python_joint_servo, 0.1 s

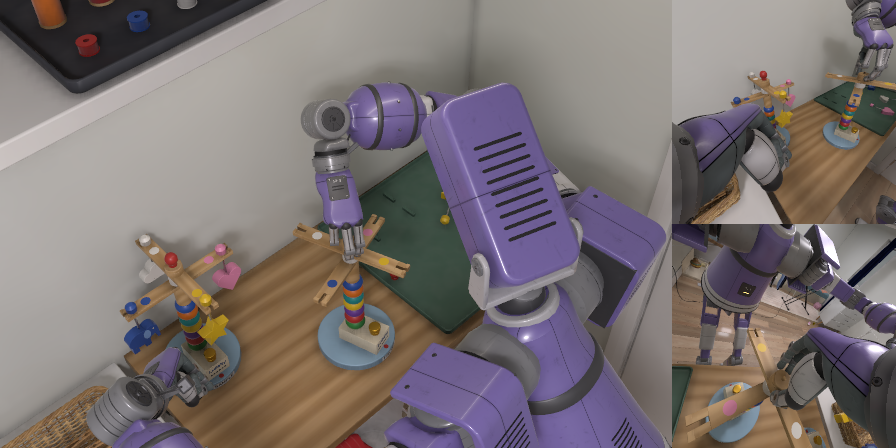R joints 120 28 -78 87 132 -96 -73, 419 -34 292, 1 1 -100, -76 65 0, 34, tips 15 22 124, 24 71 126, 7 71 125, -10 40 66. L joints 94 86 -58 98 126 -73 -9, 423 323 267, -25 -43 -87, -87 50 0, 0, tips 21 -44 81, 17 -48 125, 6 -44 74, -10 -40 66. Torso joints 460. Base. Camera -219 681 1344, 47 -50 -72, -77 -63 -6
right.servo_j([2.090, 0.497, -1.364, 1.514, 2.299, -1.672, -1.281])
right.gripper.move(0.034)
right.move_thumb(0.015, 0.022, 0.124)
right.move_index(0.024, 0.071, 0.126)
right.move_middle(0.007, 0.071, 0.125)
right.move_ring(-0.010, 0.040, 0.066)
left.servo_j([1.632, 1.493, -1.016, 1.714, 2.205, -1.280, -0.154])
left.gripper.move(0.000)
left.move_thumb(0.021, -0.044, 0.081)
left.move_index(0.017, -0.048, 0.125)
left.move_middle(0.006, -0.044, 0.074)
left.move_ring(-0.010, -0.040, 0.066)
torso.move(0.460)
base.move(0.000, 0.000, 0.000)

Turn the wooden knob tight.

right.servo_j([2.090, 0.505, -1.363, 1.523, 2.297, -1.662, -1.266])
right.gripper.move(0.024)
right.move_thumb(0.015, 0.026, 0.124)
right.move_index(0.024, 0.065, 0.126)
right.move_middle(0.007, 0.066, 0.125)
right.move_ring(-0.010, 0.041, 0.065)
